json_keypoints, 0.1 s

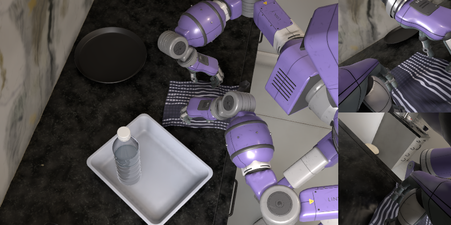R 211 -451 48, -1 1 -100, -87 49 1, 41, tips 15 19 124, 21 74 126, 4 75 125, -13 75 122. L 302 -340 47, -10 -10 -99, -62 79 -2, 40, tips 15 -19 124, 21 -74 125, 4 -75 126, -13 -75 122. Camera 793 238 1259, -29 -45 -85, -85 52 2
{"right": {"points": [212.6, -451.9, 168.0, 237.7, -465.7, 47.6, 184.8, -436.0, 48.5], "thumb": [14.9, 18.7, 124.3], "index": [20.6, 73.6, 125.6], "middle": [4.4, 74.9, 125.5], "ring": [-12.7, 75.0, 122.0]}, "left": {"points": [314.3, -328.1, 165.4, 283.2, -316.3, 46.2, 320.5, -363.8, 47.1], "thumb": [14.9, -19.2, 124.2], "index": [21.2, -74.4, 125.3], "middle": [4.2, -74.7, 125.6], "ring": [-12.7, -74.5, 121.8]}}

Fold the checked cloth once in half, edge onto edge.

{"right": {"points": [207.2, -452.2, 143.0, 232.1, -466.3, 22.7, 180.1, -436.2, 23.4], "thumb": [14.8, 18.8, 124.3], "index": [20.6, 73.9, 125.6], "middle": [4.4, 74.8, 125.5], "ring": [-12.8, 74.7, 122.0]}, "left": {"points": [307.7, -333.6, 141.9, 280.3, -320.0, 22.0, 317.7, -367.5, 23.3], "thumb": [15.0, -19.2, 123.9], "index": [21.2, -74.0, 125.4], "middle": [4.1, -74.0, 125.1], "ring": [-12.7, -74.6, 121.8]}}
